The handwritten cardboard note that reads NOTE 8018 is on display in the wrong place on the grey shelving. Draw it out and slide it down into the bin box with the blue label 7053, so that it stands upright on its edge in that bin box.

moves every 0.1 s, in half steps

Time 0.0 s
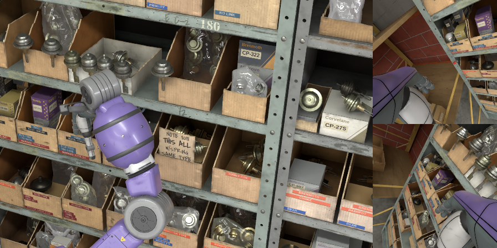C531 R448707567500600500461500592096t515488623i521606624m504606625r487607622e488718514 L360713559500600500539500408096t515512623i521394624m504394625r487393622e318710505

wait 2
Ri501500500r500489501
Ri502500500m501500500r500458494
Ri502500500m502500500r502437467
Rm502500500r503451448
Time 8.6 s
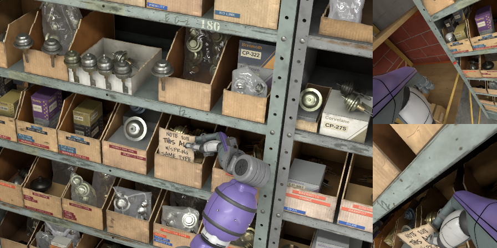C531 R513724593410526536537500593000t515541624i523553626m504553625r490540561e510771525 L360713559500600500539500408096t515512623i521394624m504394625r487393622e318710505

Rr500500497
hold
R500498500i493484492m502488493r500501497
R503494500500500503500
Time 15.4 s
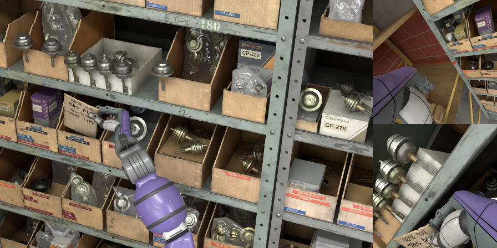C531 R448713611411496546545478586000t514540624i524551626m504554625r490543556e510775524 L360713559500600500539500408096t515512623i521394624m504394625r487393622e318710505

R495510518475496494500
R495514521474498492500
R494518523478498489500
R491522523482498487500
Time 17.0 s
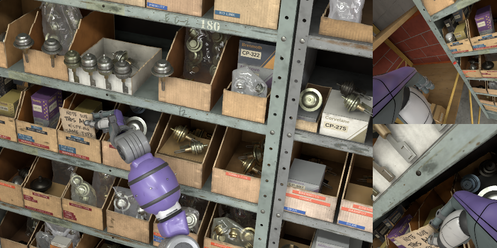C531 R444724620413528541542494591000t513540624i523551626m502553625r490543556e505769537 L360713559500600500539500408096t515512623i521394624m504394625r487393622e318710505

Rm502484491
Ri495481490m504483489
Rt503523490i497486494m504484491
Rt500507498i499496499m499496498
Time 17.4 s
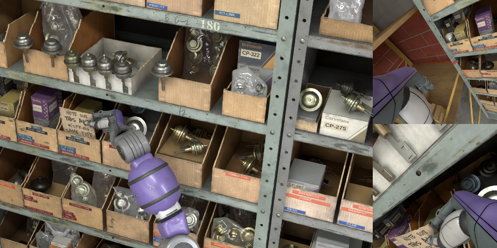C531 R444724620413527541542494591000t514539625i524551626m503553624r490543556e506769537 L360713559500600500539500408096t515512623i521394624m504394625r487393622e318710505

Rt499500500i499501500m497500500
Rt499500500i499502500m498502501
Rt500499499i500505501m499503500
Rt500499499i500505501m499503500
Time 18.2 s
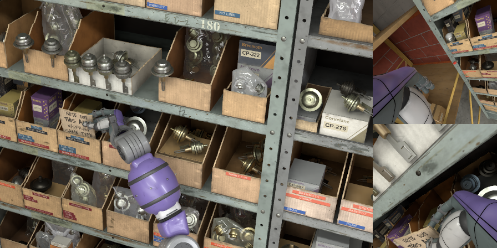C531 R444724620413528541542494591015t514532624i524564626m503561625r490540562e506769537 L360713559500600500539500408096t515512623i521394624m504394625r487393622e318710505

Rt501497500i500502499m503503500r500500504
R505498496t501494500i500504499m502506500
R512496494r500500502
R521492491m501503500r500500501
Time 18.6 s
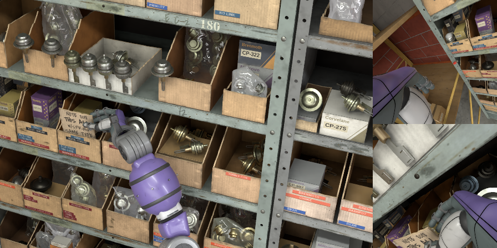C531 R446723619413528542542494591025t515527624i524567625m505567625r490540566e506769536 L360713559500600500539500408096t515512623i521394624m504394625r487393622e318710505

R526492487
R526492484
R522492479
R513492470
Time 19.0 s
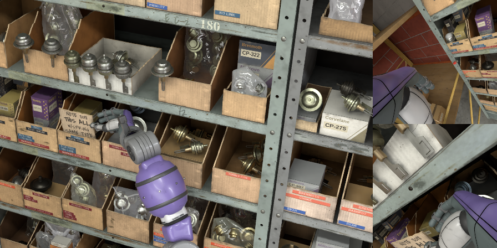C531 R451721615413527542542494591026t515527624i524568625m506567625r490540566e507770534 L360713559500600500539500408096t515512623i521394624m504394625r487393622e318710505

R503496458
R492498448e507512483
R484496442
R480498442
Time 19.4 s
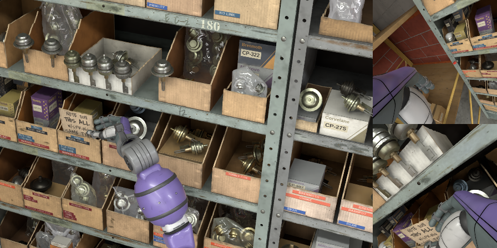C531 R449721603413527542542494591026t515526624i524568625m506567625r490540566e508772530 L360713559500600500539500408096t515512623i521394624m504394625r487393622e318710505

R479500446
R484500460
R490500473
R495500487
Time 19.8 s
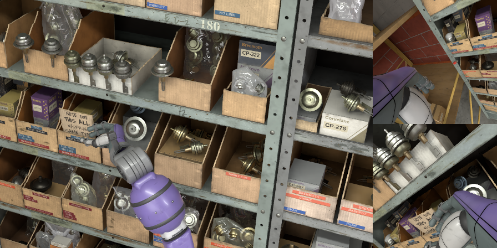C531 R446721595413528542542494591026t515526624i524568625m506567625r490540566e509773527 L360713559500600500539500408096t515512623i521394624m504394625r487393622e318710505

hold
hold
hold
hold
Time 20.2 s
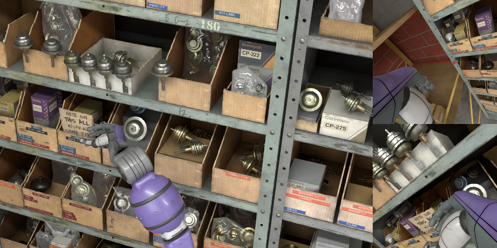C531 R446721595413528542542494591026t515526624i524568625m506567625r490540566e509773527 L360713559500600500539500408096t515512623i521394624m504394625r487393622e318710505

hold
hold
hold
hold
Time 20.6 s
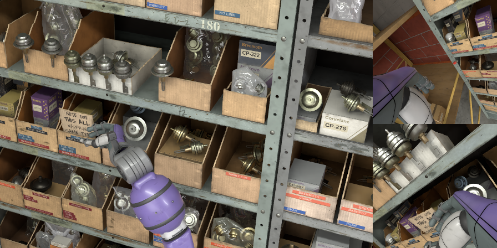C531 R446721595413528541542494591026t515526624i524568625m506567625r490540566e509773527 L360713559500600500539500408096t515512623i521394624m504394625r487393622e318710505

done
